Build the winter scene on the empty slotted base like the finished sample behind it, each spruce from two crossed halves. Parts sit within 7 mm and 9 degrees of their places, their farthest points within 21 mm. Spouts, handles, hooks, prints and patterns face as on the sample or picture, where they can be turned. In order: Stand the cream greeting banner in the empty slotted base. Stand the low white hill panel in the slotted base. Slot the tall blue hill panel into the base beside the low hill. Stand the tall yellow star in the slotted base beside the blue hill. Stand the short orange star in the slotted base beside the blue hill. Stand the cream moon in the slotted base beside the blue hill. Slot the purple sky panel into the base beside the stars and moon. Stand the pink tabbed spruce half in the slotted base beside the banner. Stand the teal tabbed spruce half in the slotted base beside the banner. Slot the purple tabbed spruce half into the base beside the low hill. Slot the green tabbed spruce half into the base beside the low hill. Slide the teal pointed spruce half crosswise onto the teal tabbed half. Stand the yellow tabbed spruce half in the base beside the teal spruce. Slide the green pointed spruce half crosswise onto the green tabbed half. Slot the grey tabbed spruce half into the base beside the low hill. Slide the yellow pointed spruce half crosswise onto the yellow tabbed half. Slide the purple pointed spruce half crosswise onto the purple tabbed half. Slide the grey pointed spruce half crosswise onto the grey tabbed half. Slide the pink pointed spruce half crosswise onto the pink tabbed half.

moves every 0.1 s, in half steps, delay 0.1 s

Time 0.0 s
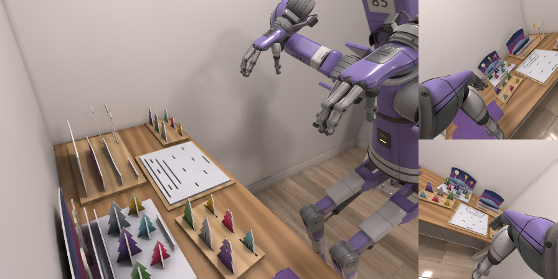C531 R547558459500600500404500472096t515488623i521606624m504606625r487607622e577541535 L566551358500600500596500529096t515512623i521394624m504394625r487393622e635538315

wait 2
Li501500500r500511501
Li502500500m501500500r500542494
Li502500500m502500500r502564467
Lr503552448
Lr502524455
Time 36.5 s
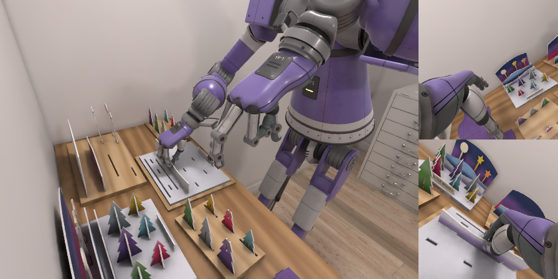C531 R473622417486599502415489449000t514540624i523553626m506553625r490543555e515576503 L517551334500600500584500554096t515512623i523394624m506394625r490459566e607506315

R505510494498498497500
R501510502494498495500
R498512507491500494500
R497512510491500494500
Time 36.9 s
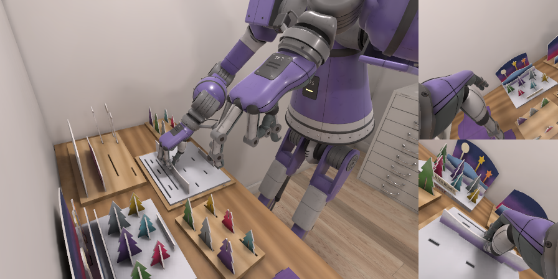C531 R473623416488599499415489449000t513540624i523553626m506554625r490543555e515575505 L517551333500600500584500554096t515512623i523394624m506394625r490459566e607506315

R498508507
Rt505514495m500494498
hold
hold
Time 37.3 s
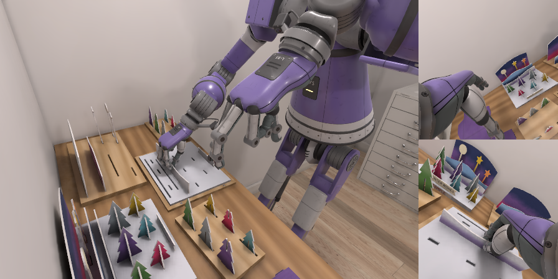C531 R473624417490599496415489449000t514540624i523553626m506554625r490543555e515575506 L517551333500600500584500554096t515512623i523394624m506394625r490459566e607506315

Rt502507498i499495499m500497499
R500502503t499500500i499500500m500500499
Rt500499500i500501500m500501500
R498500501t500498500i500502500m499502500
R498490501t500498500m499502500
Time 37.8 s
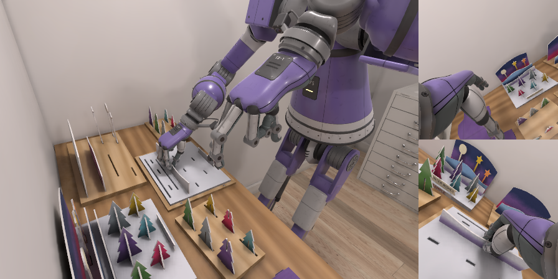C531 R473624417490599496415489449001t514539624i523555626m506555625r490543555e515575506 L517551333500600500584500554096t515512623i523394624m506394625r490459566e607506315

R497478500t500497500i500503500m500503500
R490462500t500495500i500506499m500504500r500499504
R478450501498500501500t501496500m501504500r500499505
R455444503497500502500r500499505
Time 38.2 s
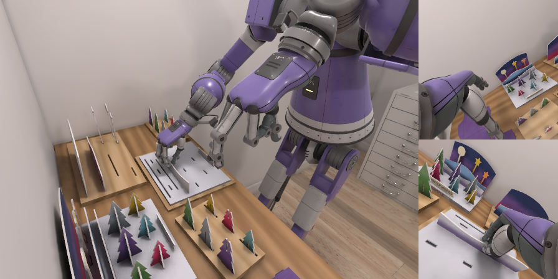C531 R472618417490599496415489449009t514534624i523559625m506559625r490542557e513573507 L517551333500600500584500554096t515512623i523394624m506394625r490459566e607506315

R432444503498500504500r500499506
R412448502496500505500r500499505e456466495
R400454502496498505500r500499504
R395464503496498505500
